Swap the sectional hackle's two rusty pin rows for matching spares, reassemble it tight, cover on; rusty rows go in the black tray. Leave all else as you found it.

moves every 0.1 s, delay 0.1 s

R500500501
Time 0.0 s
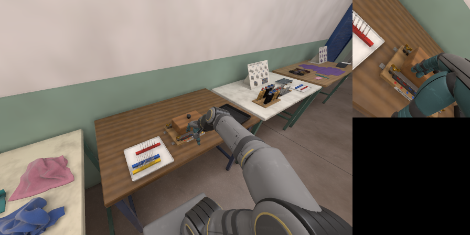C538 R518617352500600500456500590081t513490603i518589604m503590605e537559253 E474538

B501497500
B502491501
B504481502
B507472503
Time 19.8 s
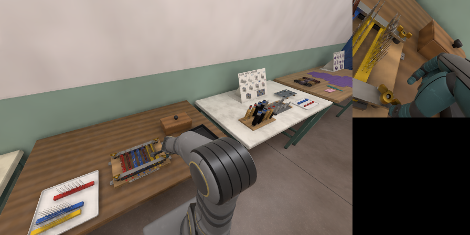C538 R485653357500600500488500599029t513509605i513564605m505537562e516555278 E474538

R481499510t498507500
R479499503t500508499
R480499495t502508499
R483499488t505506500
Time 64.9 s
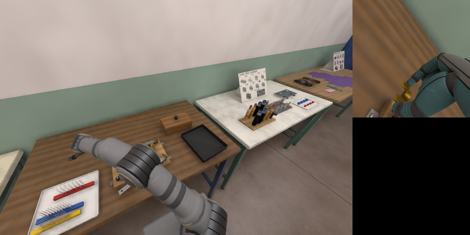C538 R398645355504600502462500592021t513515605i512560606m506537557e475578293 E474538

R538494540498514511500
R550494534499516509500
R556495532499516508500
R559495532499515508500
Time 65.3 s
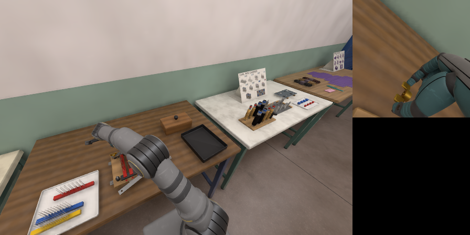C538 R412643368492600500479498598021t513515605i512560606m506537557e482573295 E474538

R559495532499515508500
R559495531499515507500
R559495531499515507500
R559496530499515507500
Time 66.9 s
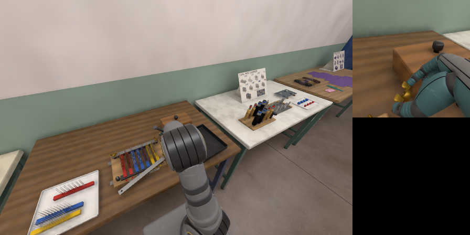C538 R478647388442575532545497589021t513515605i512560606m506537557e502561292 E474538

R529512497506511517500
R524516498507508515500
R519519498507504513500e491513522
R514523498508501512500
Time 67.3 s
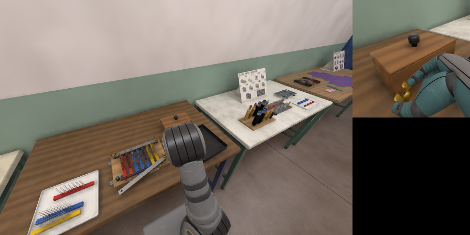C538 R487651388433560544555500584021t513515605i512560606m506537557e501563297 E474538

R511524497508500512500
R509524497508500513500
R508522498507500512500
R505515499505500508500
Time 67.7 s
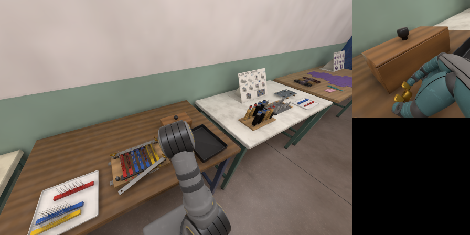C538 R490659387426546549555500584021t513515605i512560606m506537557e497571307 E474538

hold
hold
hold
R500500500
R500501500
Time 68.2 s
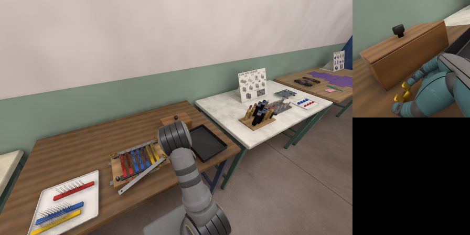C538 R491661387424542550555500584021t513515605i512560606m506537557e496574310 E474538

R500503500
R500506500
R500507500
R500507500
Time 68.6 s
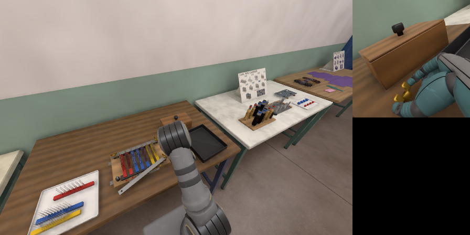C538 R491662386424542550555500584021t513515605i512560606m506537557e496575311 E474538

R501506500
R502505499
R503503499
hold
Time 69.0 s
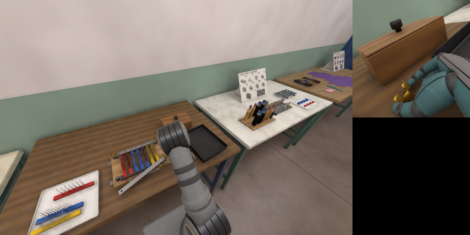C538 R491664386424542550555500584021t513515605i512560606m506537557e495576312 E474538

hold
hold
hold
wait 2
R499500500
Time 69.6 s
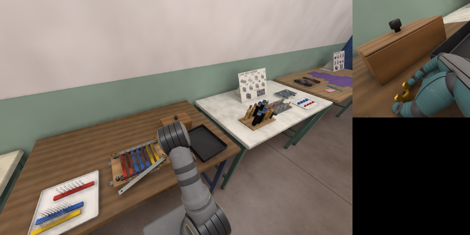C538 R491664386424542550555500584021t513515605i512560606m506537557e496576312 E474538

hold
hold
hold
Rt500502500i500498500
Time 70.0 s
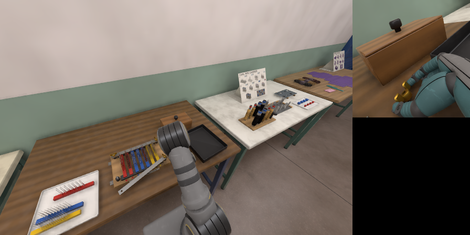C538 R491664386424542550555500584021t513515605i512560606m506537557e495576312 E474538

Rt500501500i500499500
R500499501t500499500i500501500
R500498501t500498500i500501500
R500497501t500497500i500502500
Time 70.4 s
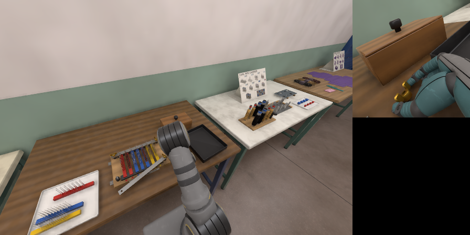C538 R491664386424542550555500584022t513514605i512562606m506537557e496576312 E474538

R501495500500499500500t500497500i500503500
R502487499499498497500t500495500i500507500m500500502
R504479499499495493500t500498500i500505500m500500503
R503477500497489483500m500500504
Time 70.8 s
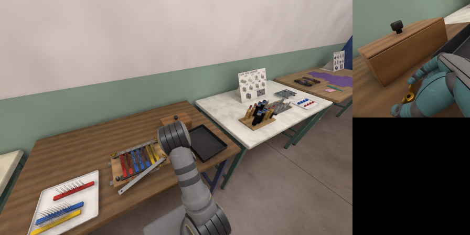C539 R491661386424544548554499584028t513510605i512566606m506537558e497572309 E474538

R502480502495483474500
R500484504493479466500m500500502e510479474
R500486505493478464500
R499487505493478463500
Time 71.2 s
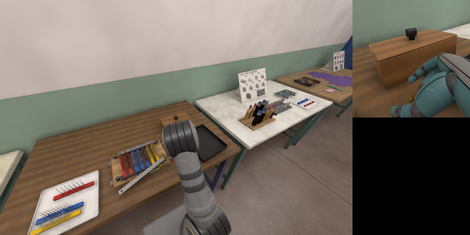C538 R492656386434568531534491593029t513510605i512568606m506537562e501565301 E474538

R499487505493478463500
R498487504494478463500
R499488505494478464500e497497490
R498489505494478465500e481503493
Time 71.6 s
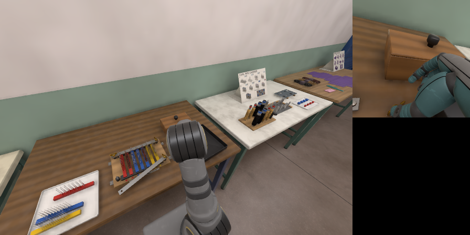C538 R492652386464593510504490599029t513510605i512568606m506537562e504562296 E474538

R498490504494479466500
R498493502496485474500
R500496501
hold
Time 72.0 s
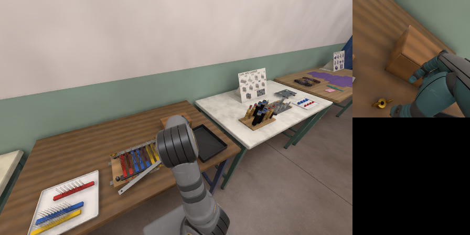C538 R492649387498600501480499598029t513510605i512568606m506537562e496564294 E474538

hold
hold
R500500500499500500500
hold
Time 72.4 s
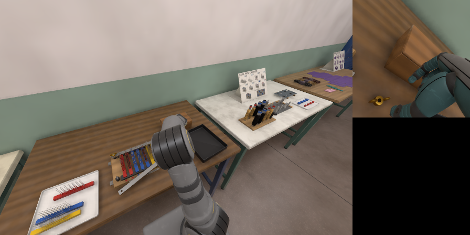C538 R493649387500600500479500598029t513510605i512568606m506537562e496564294 E474538

R500493500
R501480500
R501464500
R500452500
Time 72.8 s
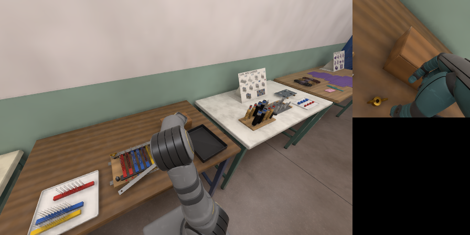C538 R493644387500600500479500598029t513510605i512568606m506537562e495563292 E474538

R500448500
R501451500e497496485
R501462500e494499490
R500477501e493501495
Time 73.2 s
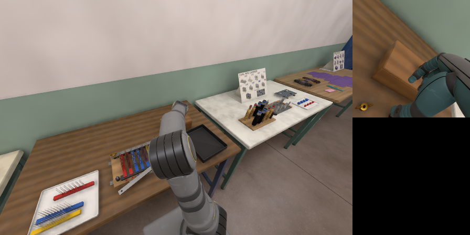C538 R493627387500600500479500598029t513510605i512568606m506537562e495561287 E474538

hold
hold
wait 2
R498500501501499500500
R491499504503497501500
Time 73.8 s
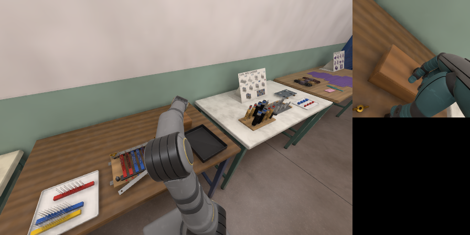C538 R493625387500600500479500598029t513510605i512568606m506537562e494562286 E474538

R480498508506493502500
R467496513510490504500e498502502
R454494516513487505500e496503503
R445492518517485506500e496503504
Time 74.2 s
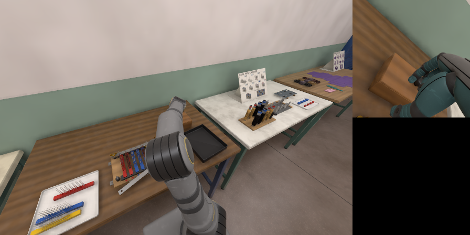C538 R485624390497600508471492595029t513510605i512568606m506537562e493562287 E474538

R438489518520485506500e497502504
R435487517522487507500e498502504
R434486514522490506500e498503505
R437488510520494505500e498503505
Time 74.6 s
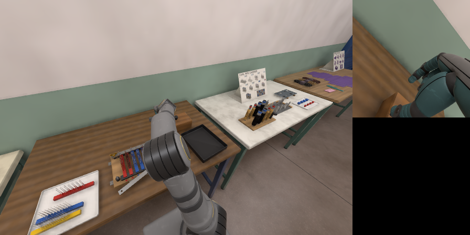C538 R463620397487595529457468585029t513510605i512568606m506537562e492563288 E474538

R441492504516498503500e498503505
R446497497511502500500e498503505
R451504489505504497500e498502504
R454509479498504495500e498502503
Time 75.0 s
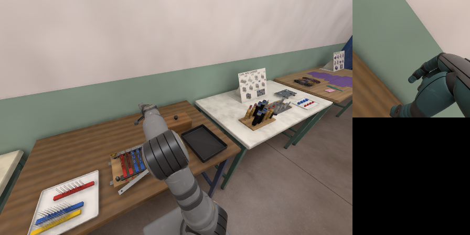C538 R443618399484588545457453577029t513510605i512568606m506537562e492564290 E474538

R456513469492502493500e498502502
R457517457485498490500e499502501
R457516447481493489500e500501501
R458513439479488490500e501499501
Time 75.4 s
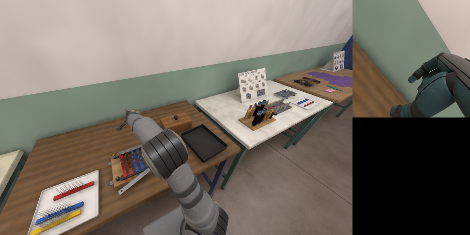C538 R428622387493593536454465582029t513510605i512568606m506537562e491565290 E474538

R460508435478484491500e502499501
R464503437480482493500e502499501
R469499443482482495500e502500501
R476497453486484497500e502499501
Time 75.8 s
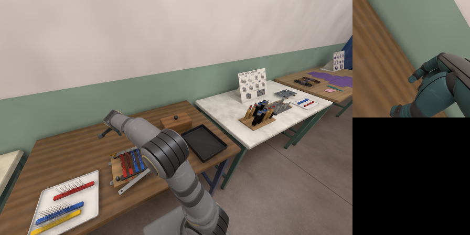C538 R414626365499599512437490577029t513510605i512568606m506537562e491564290 E474538

R484496466490488499500e501499501
R492497480494493500500e501500500
hold
R500499499499499500500
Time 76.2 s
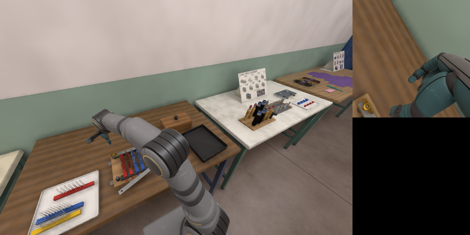C538 R409625353500600501427499569029t513510605i512568606m506537562e492564290 E474538

hold
hold
hold
hold
hold
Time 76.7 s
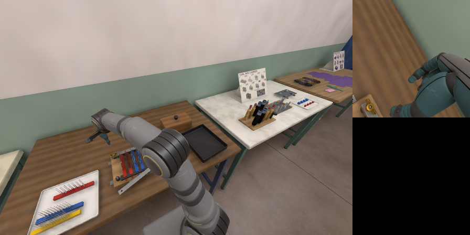C538 R409624353500600500427500568029t513510605i512568606m506537562e492564291 E474538

hold
R502500501
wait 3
R499514501t500502500i501498500
R499529501
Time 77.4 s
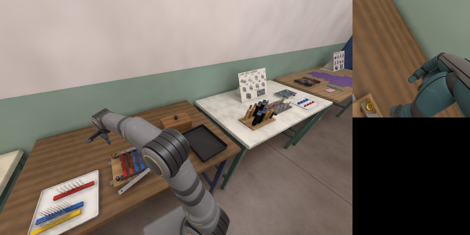C538 R409625353500600500427500568029t513511605i512568606m506537562e492564291 E474538

R498543502499499500500t500507499i501493499m500500499
R498546502t500504500i500497500m500500501
R499542502t500504500i500496500m499500500
R500535501t499500500i500501500m500500501
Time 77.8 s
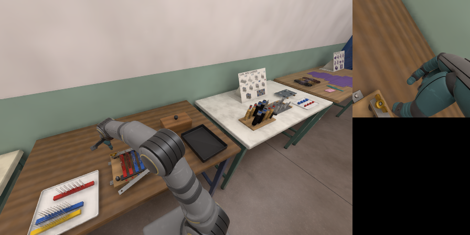C538 R408640353500600499426501568022t513516604i513563606m505536562e488567293 E474538

R501521501t500499500
hold
hold
R501500500
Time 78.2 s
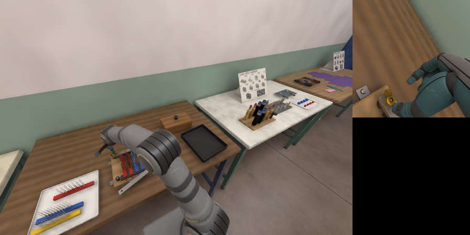C538 R408646353500600500426500568023t513515604i513564605m506536563e487569294 E474538

hold
R500501500
R500507501
R500514501500501500500
R501518501
R501517500
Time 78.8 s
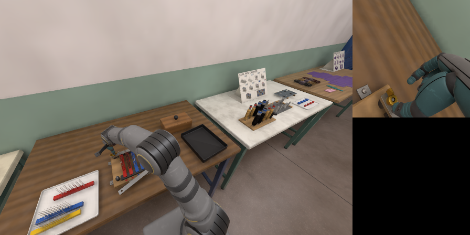C538 R408649353500600500427500568023t513515604i513564605m506536563e486570295 E474538

R501511500
hold
hold
hold
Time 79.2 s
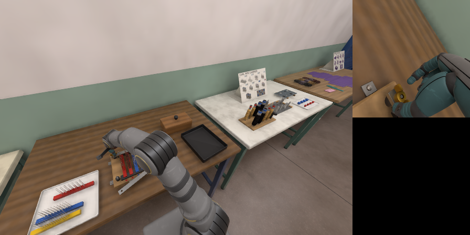C538 R408653353500600500427500568023t513515604i513564605m506536563e485570295 E474538

R503499505
R504499509
R504500512
R501500512
R498500512
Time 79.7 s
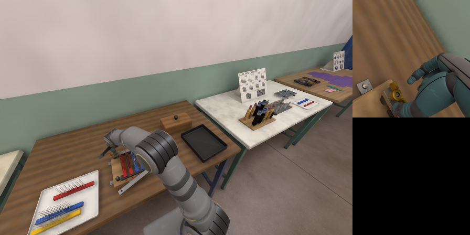C538 R409653356500600500427500568023t513515604i513564605m506536563e485571297 E474538

R496499512t499501500
R493500512t498503500
R489499510t498504500
R484499506t498505500
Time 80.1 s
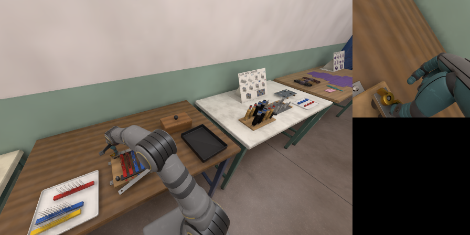C538 R407653360500600500427501568026t513511605i513564605m506536563e483574300 E474538

R481499500t499506500
R482499492501500501500t500507499
R485499485
R493499480t503505499
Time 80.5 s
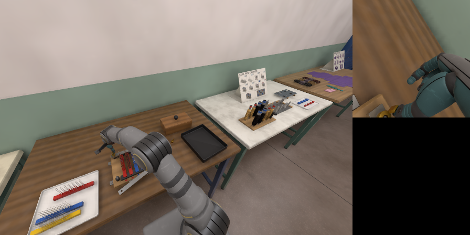C539 R401653359500600500427500568023t509515604i513564605m506536563e480576299 E474538

R501500478t504503500
R510500480t505501500
R517500485t505498501
R522500492t505495501
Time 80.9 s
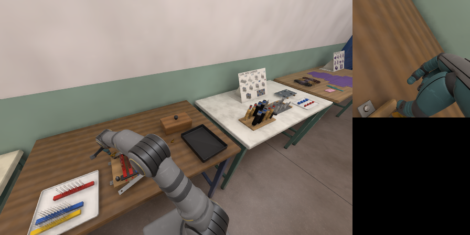C538 R401652352499600500427499568016t512522603i513564605m506536563e482573294 E474538

R523500501t503494501
R521500511t501493501
R515500518t498493501
R507500522
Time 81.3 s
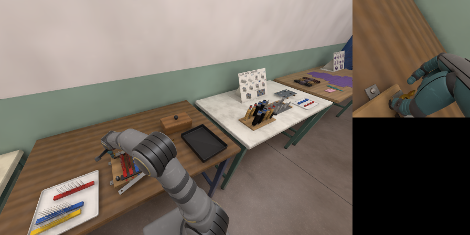C538 R408652353499600500427499569021t518517604i513564605m506536563e485570295 E474538

R499500523t496496500
R490499519t495498500
R484499515t495501500
R480499506t495504500
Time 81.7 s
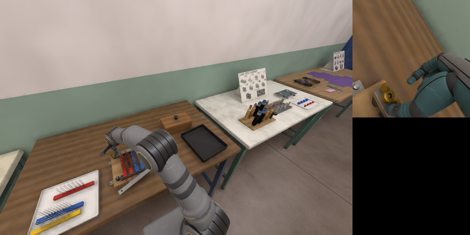C538 R407652360500600500427500569029t515509605i513564605m506536563e484574299 E474538

R479500498t496507499
R482499489t498508499
R487499482t501509499
R495499478t504507500
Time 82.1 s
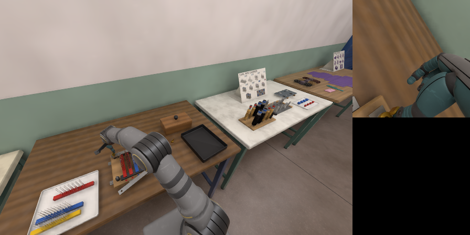C538 R401652359500600500427500568025t507512604i513564605m506536563e480576298 E474538

R503500477t505505500
R512500481t505502501
R519500487t506498501
R523500496t506495501
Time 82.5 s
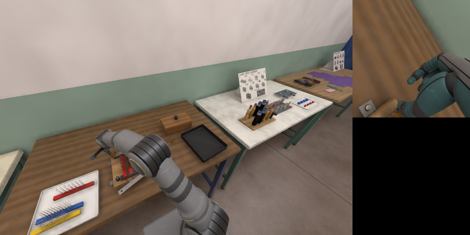C538 R402652352499600501427499568015t510522604i513564605m506536563e482572294 E474538

R523500504t504493501
R519500513t501492501
R512500519t499493501
R504499522t497495500
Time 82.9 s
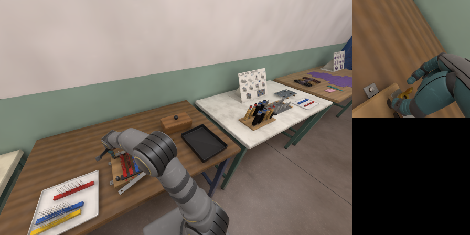C538 R409652354499600500427499569021t518517605i513564605m506536563e486570295 E474538

R496499522t496496500
R488499518t495499500
R482499512t495502500
R479499504t495505499
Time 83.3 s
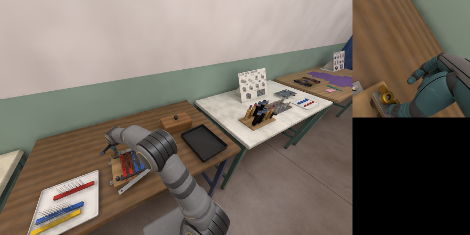C538 R407652360500600500427500569029t515508605i513564605m506536563e483574300 E474538

R479499495t496507499
R483500486t499508499
R490500481t502508500
R498499478t504507500
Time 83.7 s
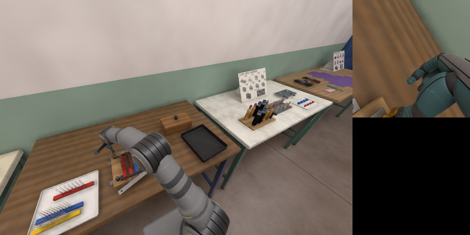C539 R400652358500600500427500568025t507513604i513564605m506536563e480576298 E474538

R506500478
R515500482t505501500
R520501488t506497501
R523500498t505494501
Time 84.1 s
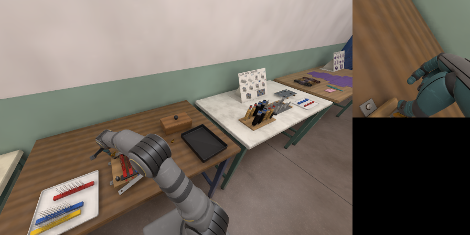C538 R403652352499600501427499568015t511522603i513564605m506536563e483572294 E474538

R522500508t503493501
R517499516t501492501
R510500521t498494501
R501499522t497495500
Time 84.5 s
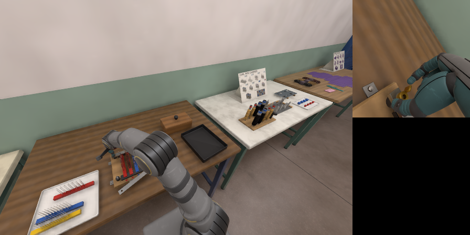C538 R409652354499600500427499569022t518516604i513564605m506536563e486570296 E474538

R493500521t496497500
R486499516t495500500
R481499510t495503500
R479499501t495506500
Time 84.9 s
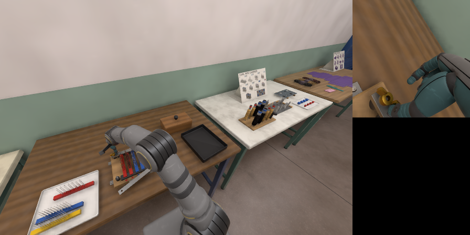C538 R406652360500600500427500569030t515508605i513564605m506536563e483574300 E474538

R480499492t497508499
R485499484t500509499
R492499479t503508499
R501500477t505506500
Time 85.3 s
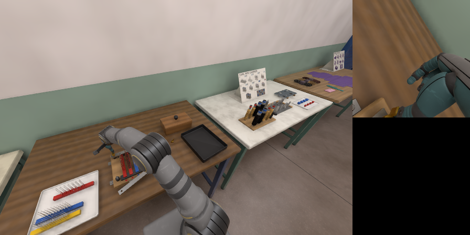C539 R400652358500600500427500568023t507514604i513564605m506536563e480576297 E474538

R509500479
R517501485t505499501
R521500492t505496501
R522500502t504494501
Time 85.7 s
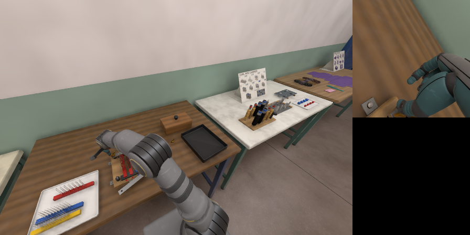C538 R403652351500600500427499568016t512522604i513564605m506536563e483571294 E474538

R520500511t502493501
R513500515t500493501
R507500517t498494501
R502499515t496495500
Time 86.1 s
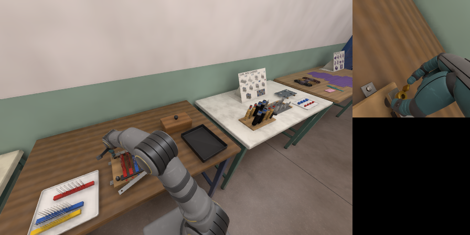C538 R409652354500600500427499569022t518515605i513564605m506536563e486570296 E474538

R499499513
R499499509t495500500
Rt494503500
Rt494504500
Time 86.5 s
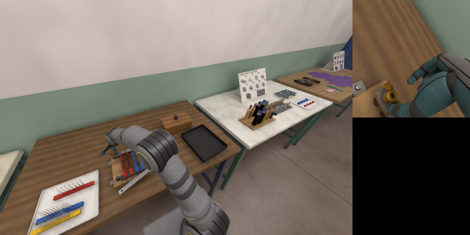C538 R408652358500600500427500569027t515511605i513564605m506536563e485572298 E474538

Rt499503500
hold
hold
hold
